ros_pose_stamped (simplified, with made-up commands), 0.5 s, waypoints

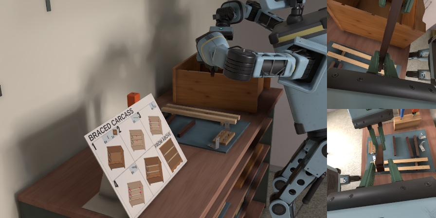R 409 34 334, 0 71 -71, 100 -1 -1, 32. L 410 121 272, 0 -71 -71, -100 0 0, 13. Base. Camera 44 1826 750, 32 -88 -36, -94 -33 -2
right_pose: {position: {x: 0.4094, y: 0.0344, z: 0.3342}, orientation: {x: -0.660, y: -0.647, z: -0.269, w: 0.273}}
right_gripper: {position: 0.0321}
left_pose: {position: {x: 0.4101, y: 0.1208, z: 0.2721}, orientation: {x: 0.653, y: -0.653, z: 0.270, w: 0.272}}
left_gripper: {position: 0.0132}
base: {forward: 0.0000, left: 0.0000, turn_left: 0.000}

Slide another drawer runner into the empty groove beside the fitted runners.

right_pose: {position: {x: 0.4094, y: 0.0342, z: 0.3343}, orientation: {x: -0.660, y: -0.646, z: -0.269, w: 0.274}}
right_gripper: {position: 0.0001}
left_pose: {position: {x: 0.4101, y: 0.1207, z: 0.2722}, orientation: {x: 0.653, y: -0.653, z: 0.270, w: 0.272}}
left_gripper: {position: 0.0002}
base: {forward: 0.0001, left: 0.0001, turn_left: 0.000}
